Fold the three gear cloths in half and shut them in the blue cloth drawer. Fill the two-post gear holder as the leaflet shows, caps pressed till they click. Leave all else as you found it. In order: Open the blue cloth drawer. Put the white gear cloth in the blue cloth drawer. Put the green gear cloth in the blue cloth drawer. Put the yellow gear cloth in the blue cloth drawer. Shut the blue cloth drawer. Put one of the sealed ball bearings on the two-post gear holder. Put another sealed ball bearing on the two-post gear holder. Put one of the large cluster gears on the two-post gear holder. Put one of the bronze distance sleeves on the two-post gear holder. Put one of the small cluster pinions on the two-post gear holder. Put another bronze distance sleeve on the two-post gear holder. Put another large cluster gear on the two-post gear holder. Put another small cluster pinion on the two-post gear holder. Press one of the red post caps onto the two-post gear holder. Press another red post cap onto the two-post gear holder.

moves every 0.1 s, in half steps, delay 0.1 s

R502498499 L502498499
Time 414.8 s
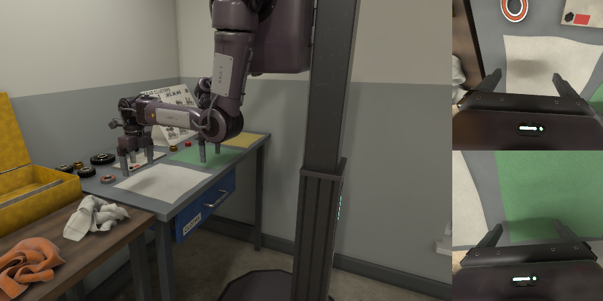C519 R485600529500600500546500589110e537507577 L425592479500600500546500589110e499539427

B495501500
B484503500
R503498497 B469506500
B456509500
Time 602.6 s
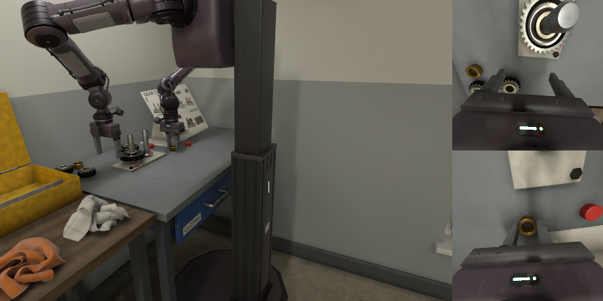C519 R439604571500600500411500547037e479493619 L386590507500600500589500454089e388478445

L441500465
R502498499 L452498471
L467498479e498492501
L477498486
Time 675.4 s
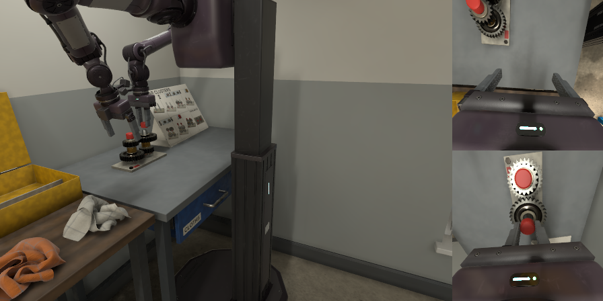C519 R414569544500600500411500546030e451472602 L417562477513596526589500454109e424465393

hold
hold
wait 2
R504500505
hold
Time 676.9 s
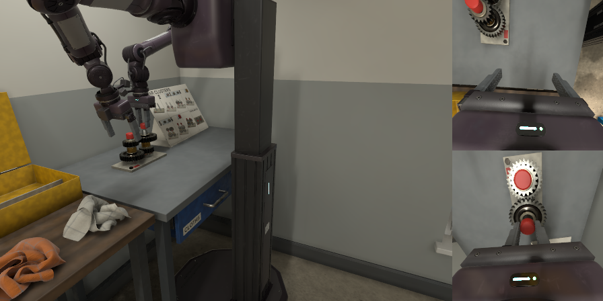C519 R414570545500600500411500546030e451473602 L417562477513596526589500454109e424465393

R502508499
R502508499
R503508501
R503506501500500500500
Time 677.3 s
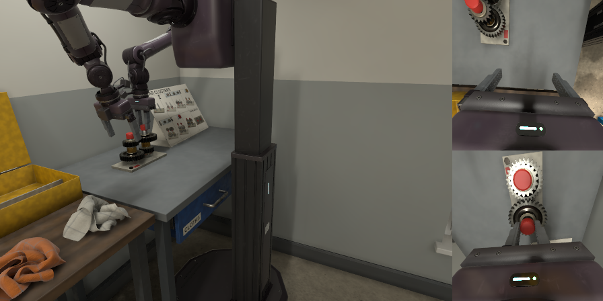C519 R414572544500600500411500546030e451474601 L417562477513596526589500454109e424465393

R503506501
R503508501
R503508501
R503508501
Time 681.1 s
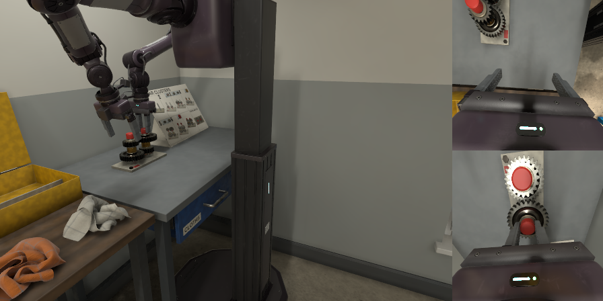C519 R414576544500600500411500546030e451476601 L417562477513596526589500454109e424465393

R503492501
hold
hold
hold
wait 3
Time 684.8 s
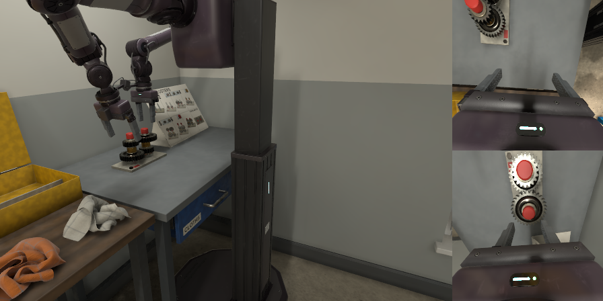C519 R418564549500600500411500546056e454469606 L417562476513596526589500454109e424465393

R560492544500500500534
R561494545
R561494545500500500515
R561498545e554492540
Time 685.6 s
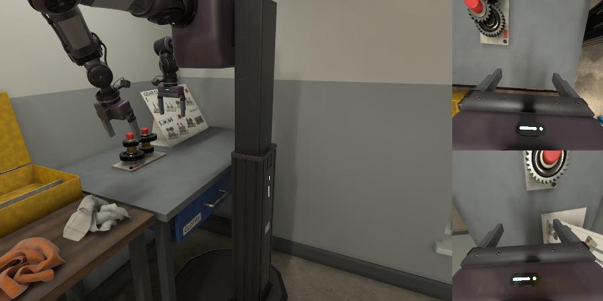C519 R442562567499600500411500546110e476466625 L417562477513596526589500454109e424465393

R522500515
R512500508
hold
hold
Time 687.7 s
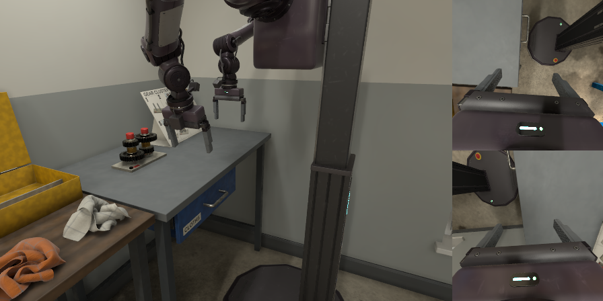C519 R506562538500600500411500545110e541466597 L478562446513596526589501454109e483465363

hold
hold
hold
hold
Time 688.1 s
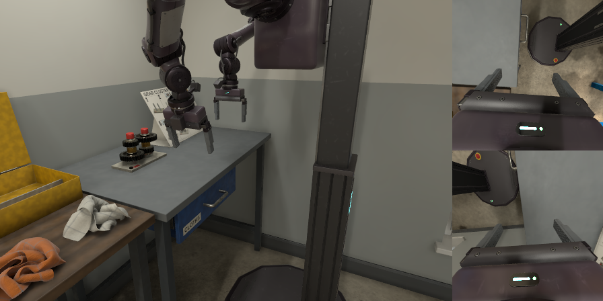C519 R505563539501600500411501545110e542466596 L477563446514596526589500454109e484465362

hold
hold
hold
hold
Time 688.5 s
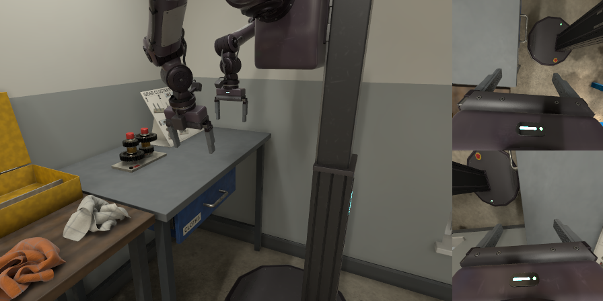C519 R507563538500600500411500545110e542466596 L478562445513596526589500454109e485465362

hold
hold
hold
hold
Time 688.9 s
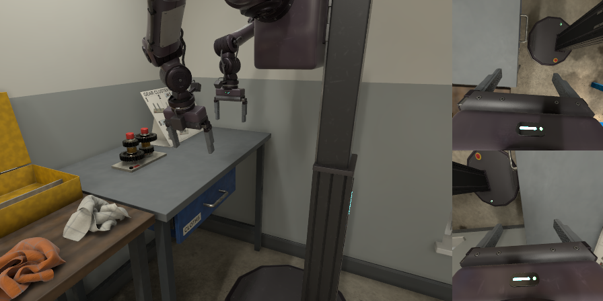C519 R506563538500600500411500545110e542466596 L478562446513596526589500454109e485465362

hold
hold
hold
hold
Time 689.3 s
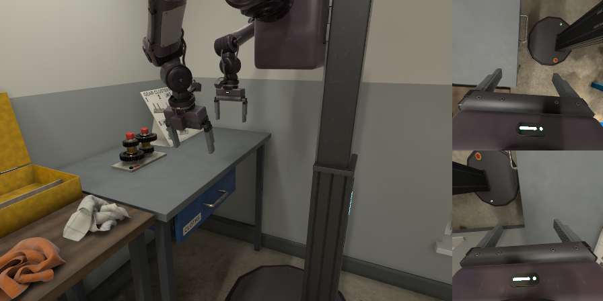C519 R506563538500600500411500545110e542466596 L478562445513596526589500454109e485465362

hold
hold
hold
hold
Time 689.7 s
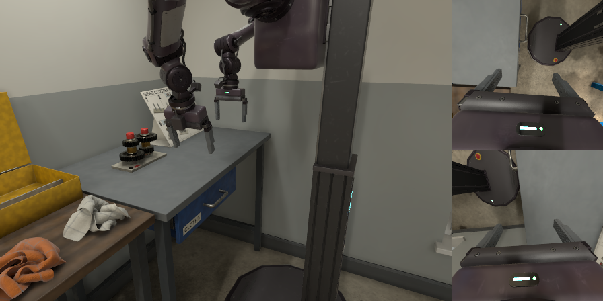C519 R506563538500600500411500545110e542466596 L478562445513596526589500454109e485465362

hold
hold
hold
hold
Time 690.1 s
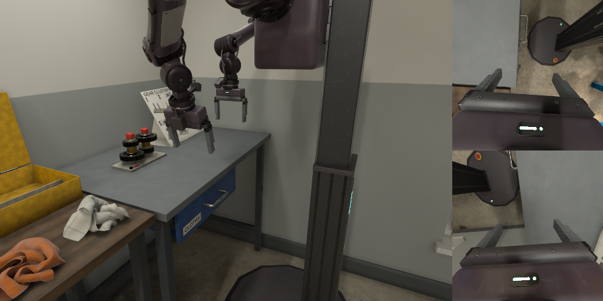C519 R506563538500600500411500545110e542466596 L478562445513596526589500454109e485465362

done
